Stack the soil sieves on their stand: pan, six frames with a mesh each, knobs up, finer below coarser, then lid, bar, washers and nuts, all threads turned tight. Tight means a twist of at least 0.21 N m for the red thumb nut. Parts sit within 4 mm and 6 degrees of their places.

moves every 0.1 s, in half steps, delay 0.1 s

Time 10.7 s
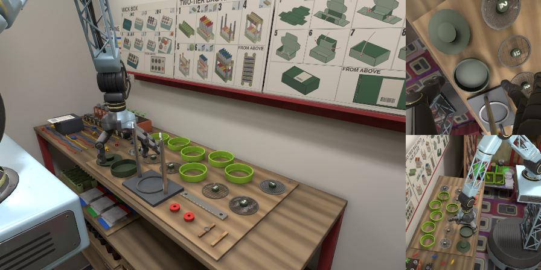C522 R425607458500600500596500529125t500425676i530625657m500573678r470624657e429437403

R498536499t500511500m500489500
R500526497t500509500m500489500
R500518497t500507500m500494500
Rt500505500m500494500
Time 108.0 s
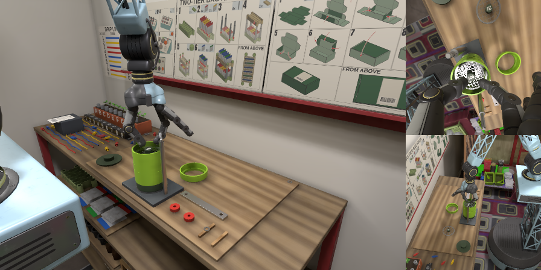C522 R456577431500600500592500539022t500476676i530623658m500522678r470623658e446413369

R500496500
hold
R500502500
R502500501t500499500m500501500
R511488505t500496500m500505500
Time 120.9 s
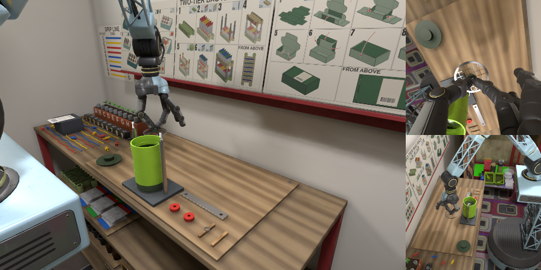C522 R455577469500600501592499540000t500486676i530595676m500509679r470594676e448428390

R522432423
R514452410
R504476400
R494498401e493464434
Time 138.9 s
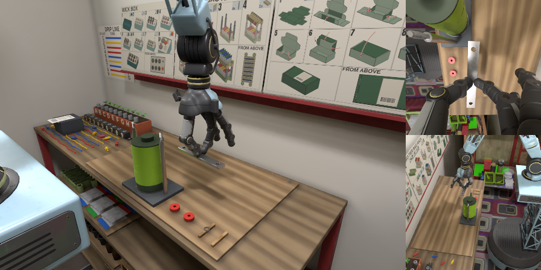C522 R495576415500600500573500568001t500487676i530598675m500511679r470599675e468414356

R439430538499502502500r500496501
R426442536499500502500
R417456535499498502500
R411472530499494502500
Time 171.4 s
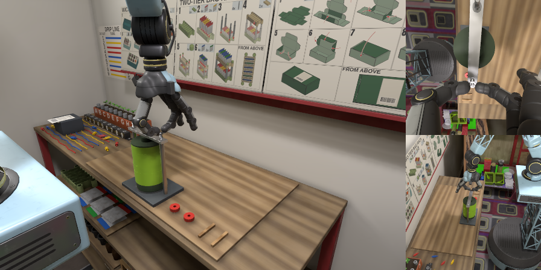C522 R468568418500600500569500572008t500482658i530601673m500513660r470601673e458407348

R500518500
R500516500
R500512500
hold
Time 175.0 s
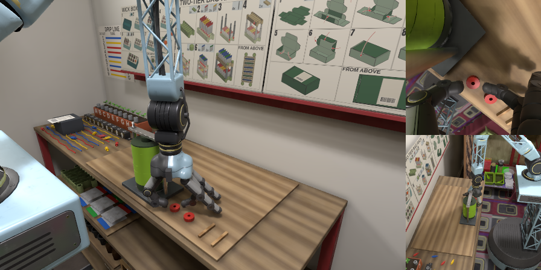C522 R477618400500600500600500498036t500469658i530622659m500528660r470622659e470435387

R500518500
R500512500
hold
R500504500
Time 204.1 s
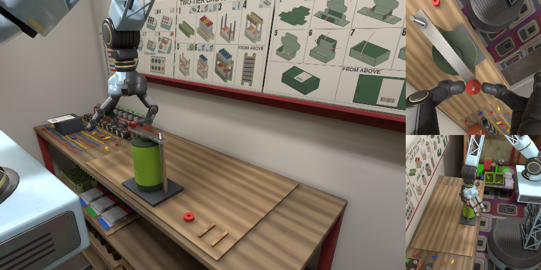C522 R441571442500600500402500479031t500472658i530625657m500526660r470624657e496437364

R500504500500412500500e541542497
R500502500500414500500
R500502500500414500500e537542499
R498502499500412500500
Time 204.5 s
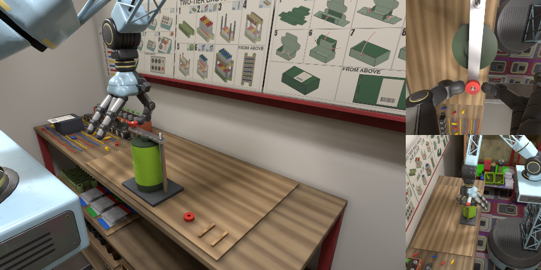C522 R442571442500600500437500422031t500472658i530625657m500526660r470624657e506446364

R500504500498414499500e532542500
R500504500500414500500
R499502502500426500500
R500502500501460498500
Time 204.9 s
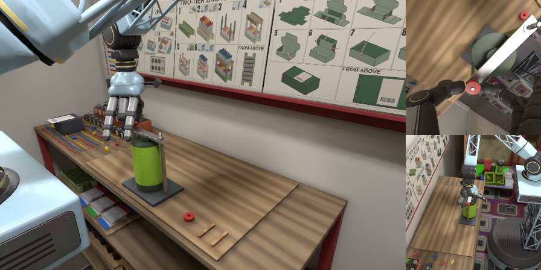C522 R441571442500600500499500400031t500472658i530625657m500526660r470624657e513456364

R498502499
hold
hold
R500502500500506500500t500503500m500497500
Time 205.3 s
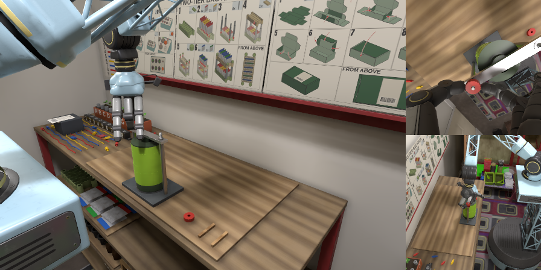C522 R441571442500600500517500401031t500472658i530625657m500526660r470624657e514457364

R500502500500510500500t500505500m500495500
R500502500500516500500m500495500e500496497
R500502500500528500500t500499500m500495500
R501502498500552500500t500500499m500497499
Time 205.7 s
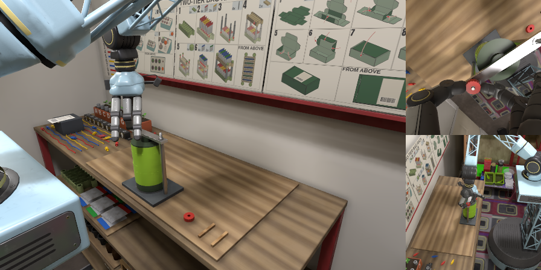C522 R441571442500600500507500400024t500475658i530625657m500522660r470624657e513456364

R500502500500574500500t500505497i500495505m500491495r500496504e475464497
R500502500500584500500t500510495i500493506m500485492r500493506
R500502500500586500500t500512495i500493506m500483491r500493506
R500500500500588500500t500511495i500490508m500482491r500492506e465456498
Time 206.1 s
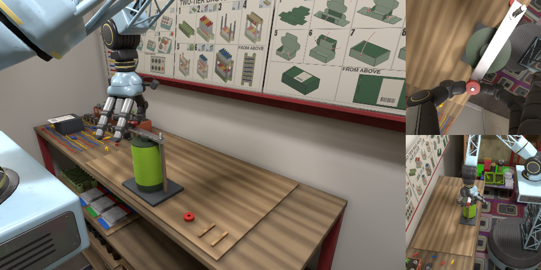C522 R442571442500600500460500408022t500475657i530622660m500521659r470622660e509450364

R500500500500588500500t500512495i500493505r500492506
R500500500502588501500i500495503r500492506
R500500500502590501500t500511495r500492505e459456496
R501500498500592500500i500501499r500492505
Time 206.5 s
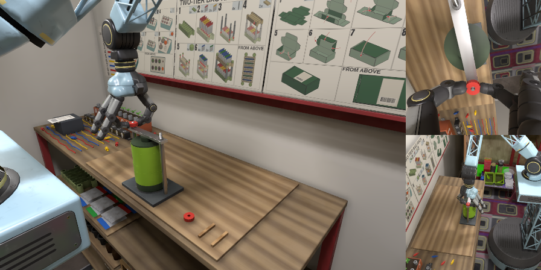C522 R441571443500600500412500453021t500476657i530608671m500520659r470612667e500440365

R501500498500592500500i500503498r500492505
R500500497500592500500r500492505e452460498
R501500498500592500500
R501500498500594500500
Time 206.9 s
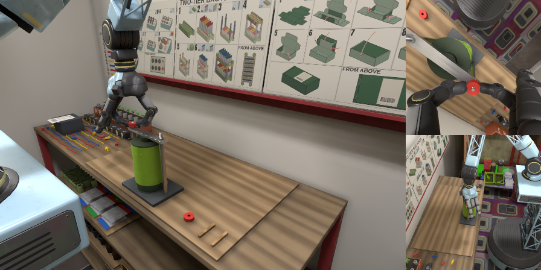C522 R441571443500600500402500521021t500476657i530604673m500520659r470603673e490432365

R500500497500596500500
R500500497502596501500e451468497
R500500497500596500500
R500500497500596500500
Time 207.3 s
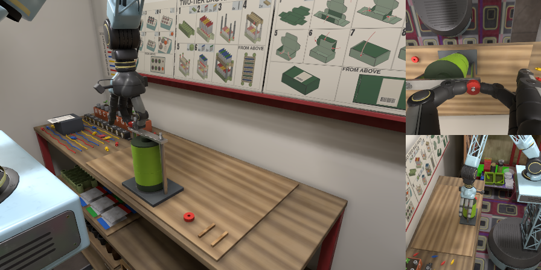C522 R441571443500600500441500581021t500476657i530604673m500520659r470599675e479424366

R500500497500596500500
R500500497500596500500
R500500497500598500500e451478500
R498500499500600500500
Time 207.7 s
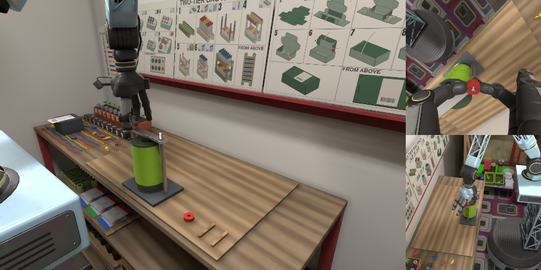C522 R442571443500600500510500600021t500476657i530604673m500521660r470599675e467419367

R498500499500602500500
R498500499500602500500
R498500499500600500500e457484499
R500500497500600500500
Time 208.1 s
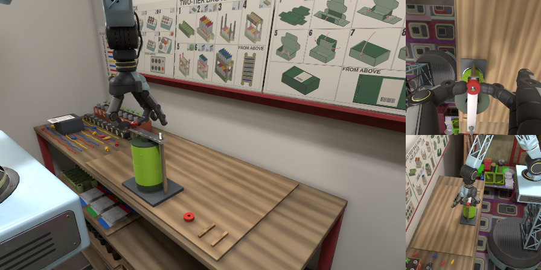C522 R442572443500600500577500564021t500476657i530604673m500521660r470599675e456415368

R498500499500598500500
R498500499501590498500
R498500499501556498500
hold
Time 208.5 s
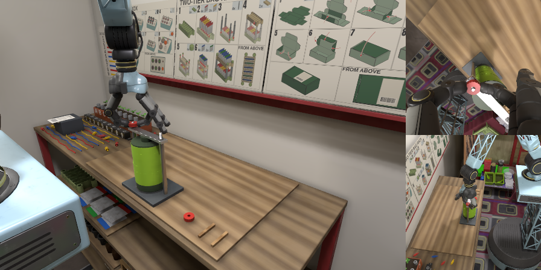C522 R442572443500600500600500497021t500476657i530604673m500521660r470599675e447413370

hold
hold
hold
Rt500508496i500503498m500486493
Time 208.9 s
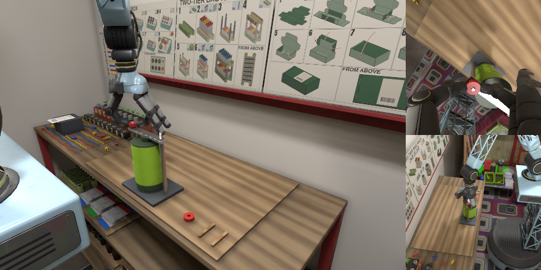C522 R442571443500600500599500488021t500476657i530604673m500521660r470599675e446413370

R498500499500496500500t500503499i500501499m500495498
R498500499500492500500t500499500i500501500m500499500
R498500499500488500500m500500499
R498502499500478500500t500499500i500502499m500500499e516502494
R500502500500464500500t500499499m500500499
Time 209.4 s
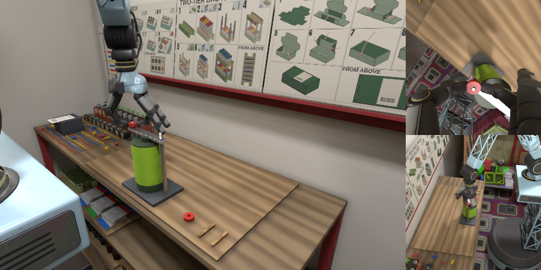C522 R441571442500600501600500493024t500475658i530603673m500523661r470599675e446413369

R500502500499438502500t500497500i500501500m500502500r500502499
R498502499498412499500t500496500i500501499m500502500
R500502500500400500500t500497500m500502499
R500502500500400500500t500499500m500501499e547512492
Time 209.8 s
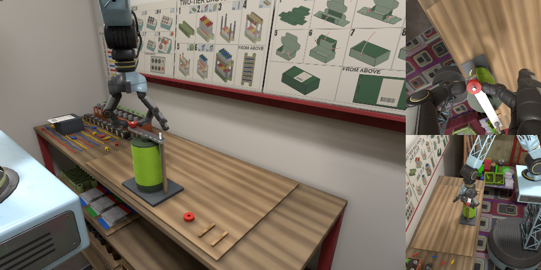C522 R441571442500600500593500538029t500473657i530604673m500525660r470600674e452414369

R503504500500402500500
R501502498500400500500i500507496r500511493
R500502500499400502500i500513491m500500501r500517488
R500502500498400499500i500520486r500518487e555520492
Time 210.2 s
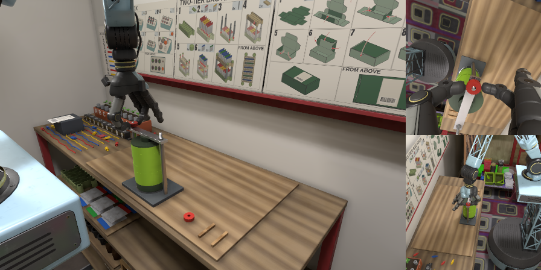C522 R441571442500600501540499591031t500472657i530601675m500526659r470603673e462417367

R502504501500402500500i500515489r500513490
R500504500500402500500r500508493
R500502500500402500500i500505496r500505496
R500502500500402500500i500505496
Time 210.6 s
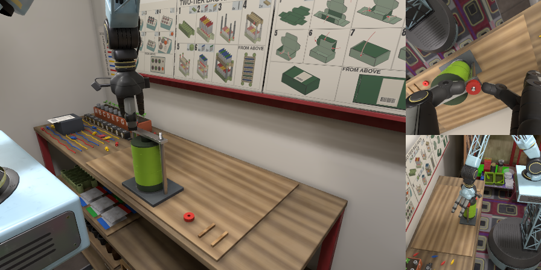C522 R441571442500600500466500594031t500472657i530616664m500526660r470621659e474422366

R501502498500404500500i500505496e556532493
R501504498498406499500i500505496
R500504500498406499500i500505496
R497502500500408500500e552538495
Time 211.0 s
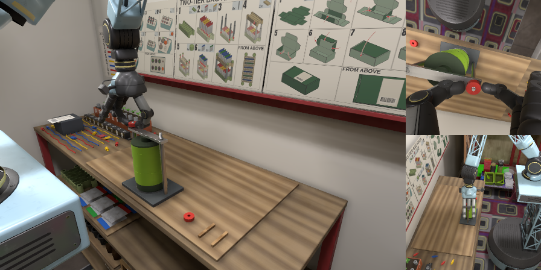C522 R442571442500600500412500547031t500472657i530621660m500526660r470624657e486429365

R500502500500410500500
R503504500500410500500
R500504500500410500500
R498502499500410500500e544542497
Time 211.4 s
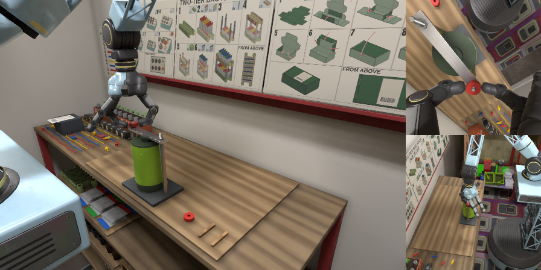C522 R442571442500600500402500479031t500472657i530624657m500526660r470624657e497437364

R500502500500412500500
R500504500500412500500e540544499
R497502500500412500500
R500502500500414500500e534542500
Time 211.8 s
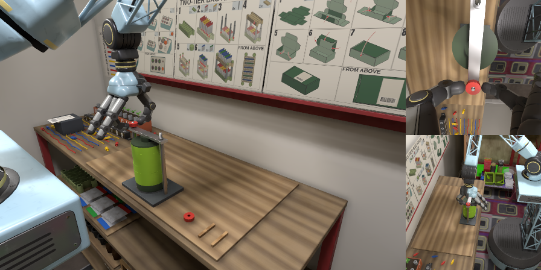C522 R441571442500600500438500422031t500472657i530625657m500526660r470624657e506447364

R501504498498414499500
R500504500500414500500e529540501
R499502502500428500500
R500502500500462500500
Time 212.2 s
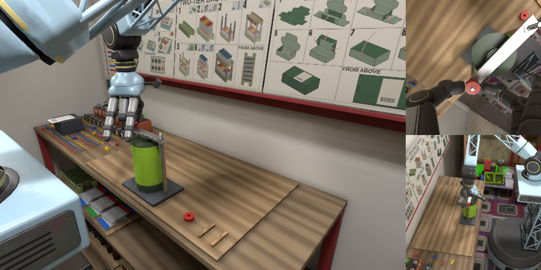C522 R441571442500600500499500400031t500472657i530625657m500526660r470624657e514456364

hold
R498502499501500498500
hold
R500502500
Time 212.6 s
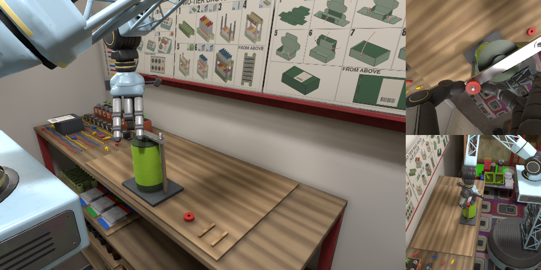C522 R441571442500600500516500401031t500472657i530625657m500526660r470624657e515458365

Rt500502501m500497500
R500502500500506500500t500505501m500495500
R500502500500512500500m500495500
R500502500500518500500t500499500m500495500e498496496
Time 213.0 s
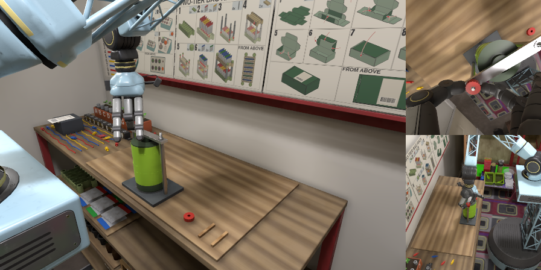C522 R441571442500600500514500401027t500473658i530625657m500524660r470624657e514458365

R501502498500534500500t500500499m500497499
R501502498500560500500t500505497i500496503m500490495r500496504
R498502499500578500500t500510495i500493506m500485492r500493506e475460497
R497502500500584500500t500512494i500493506m500483490r500493506
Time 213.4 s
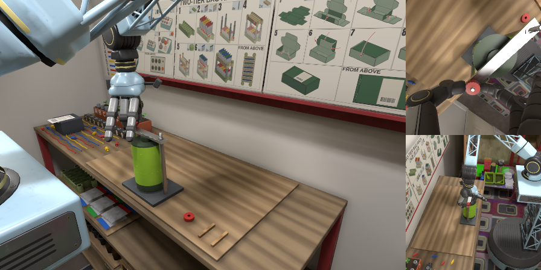C522 R442571442500600500487500401023t500474658i530624658m500521660r470624658e512454364

R500500500502586501500t500513494i500492506m500482491r500492506
R500500500500588500500t500512495i500492506r500492506e465456495
R500500500500588500500i500492506r500492506
R500500500500588500500i500492505r500492505
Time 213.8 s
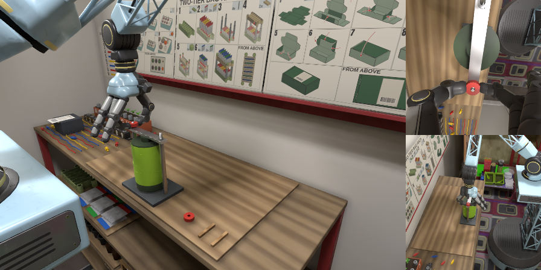C522 R441572442500600500429500430021t500476657i530614665m500520659r470614665e505445364

R500500500500590500500i500492505r500492505e458456497
R500500500500592500500i500493504
R500500500500592500500i500492504r500493504
R500500500500592500500e455460498
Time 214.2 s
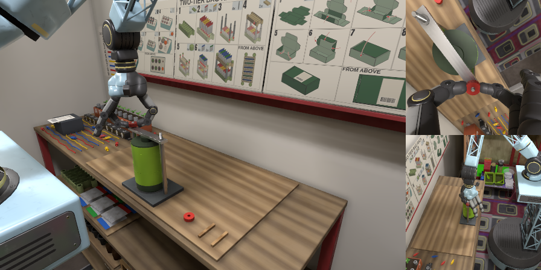C522 R441572442500600500400500491021t500476658i530605671m500520660r470605671e495436365

R500500500502592501500i500494503
R501500498500594500500i500494502r500497501
R500500497500596500500e447464499
R500500500500596500500m500481490r500498501
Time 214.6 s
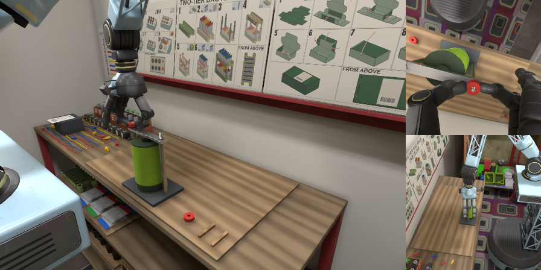C522 R441572442500600500419500558021t500476658i530597675m500520660r470600675e484428366

R501500498500596500500r500496501
R500500497500596500500e447470499
R500500497500596500500
R500500497500598500500
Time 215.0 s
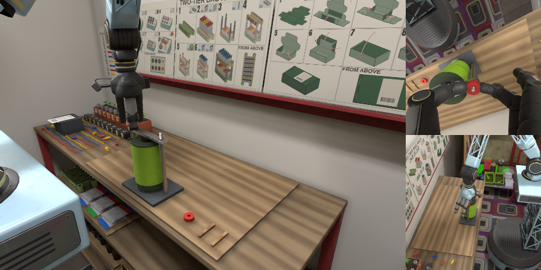C522 R441572443500600500479500598020t500476658i530594676m500520660r470595676e473421367

R500500497500600500500e448478501
R500500497500600500500
R500500497500600500500
R500500497500600500500e453482501
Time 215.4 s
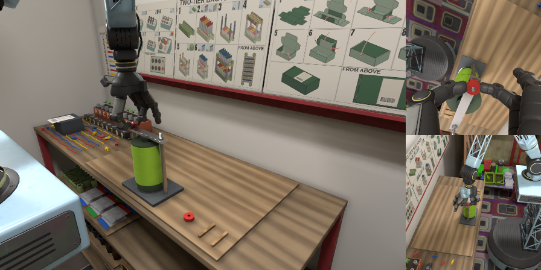C522 R442572443499600500551500586020t500477658i530594676m500521660r470594676e462417368

R500500497500602500500
R500500497500600500500
R498500499498598499500e458488500
R498500499500582500500
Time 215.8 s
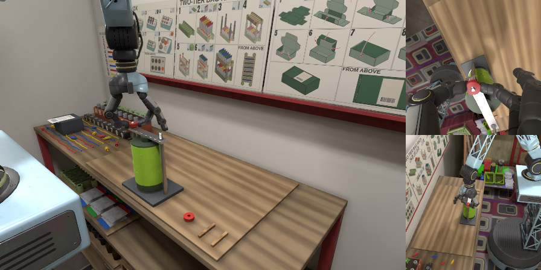C522 R442572443500600500597500526020t500476658i530594676m500520660r470594676e452414369

R498500499500542500500
hold
R498500499500500500500
hold
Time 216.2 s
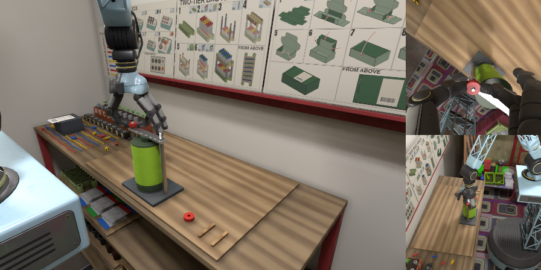C522 R442572443500600500599500488020t500477658i530594676m500521660r470594676e448414370

hold
R498500499500496500500t500507497m500488495
R498500499500494500500t500501499m500498499
R498500499500492500500t500499500m500499500
